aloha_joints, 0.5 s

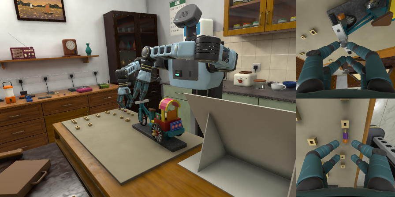R joints 102 99 -115 131 -96 79 34, 325 -351 59, 0 9 -100, -100 2 0, 24, tips 19 -21 131, 19 20 131, -19 20 131, -19 -20 131. L joints 104 20 -92 109 -96 80 154, 437 -30 192, 31 -13 -94, 44 90 2, 13, tips 18 10 131, 19 -19 132, -19 -5 131, -19 8 131. Torso joints 684. Base. Camera 976 752 404, -59 -77 -23, -78 62 -6
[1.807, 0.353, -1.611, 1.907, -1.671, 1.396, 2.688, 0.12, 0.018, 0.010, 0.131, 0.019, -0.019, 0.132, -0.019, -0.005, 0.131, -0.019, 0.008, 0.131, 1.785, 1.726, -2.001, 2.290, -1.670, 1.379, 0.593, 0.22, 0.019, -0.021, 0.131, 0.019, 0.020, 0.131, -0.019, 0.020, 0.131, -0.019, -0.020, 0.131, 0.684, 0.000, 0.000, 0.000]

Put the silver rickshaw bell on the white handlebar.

[1.807, 0.354, -1.610, 1.908, -1.670, 1.396, 2.688, 0.37, 0.019, 0.027, 0.131, 0.019, -0.033, 0.131, -0.019, -0.024, 0.131, -0.019, 0.024, 0.131, 1.785, 1.725, -2.001, 2.290, -1.670, 1.379, 0.594, 0.22, 0.019, -0.021, 0.131, 0.019, 0.020, 0.131, -0.019, 0.020, 0.131, -0.019, -0.021, 0.131, 0.684, 0.000, 0.000, 0.000]
